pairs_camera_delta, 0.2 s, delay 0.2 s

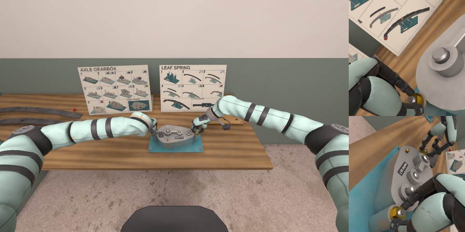R 118 80 616, 1 69 72, -100 -6 7, 7, tips 13 26 104, 13 55 105, 6 36 62. L -101 80 615, 0 68 73, -12 72 -68, 7, tips 13 -25 105, 13 -52 106, 6 -36 62. Base. Head 0 41. Camera 588, 0 -69 -73

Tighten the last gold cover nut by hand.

R: position x=+0 y=+0 z=+0 rotation rx=+0.4 ry=+2.7 rz=+3.6 grip=-7 thumb thumb_x=+0 thumb_y=+12 thumb_z=-3 index index_x=+2 index_y=-13 index_z=-4 middle middle_x=+0 middle_y=+0 middle_z=-1 | L: position x=+0 y=+0 z=+1 rotation rx=-0.1 ry=+0.0 rz=-0.1 grip=-7 thumb thumb_x=+5 thumb_y=-38 thumb_z=-20 index index_x=+8 index_y=+35 index_z=-22 middle middle_x=+0 middle_y=+0 middle_z=-3 | base forward=+0 left=+0 turn_left=+0.0
